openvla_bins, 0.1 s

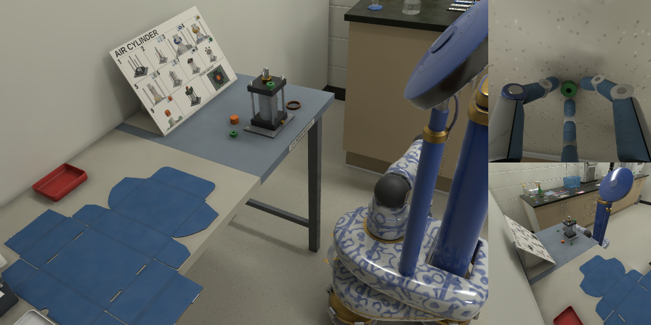R 841 254 2079, 10 79 60, -68 -39 62, 34, tips 0 -25 147, 22 13 146, -22 13 146. Base. Camera 1580, -10 -78 -61

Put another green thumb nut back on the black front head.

128 129 128 128 128 128 63 128 128 128 128 128 128 128 128 128 128 128 128
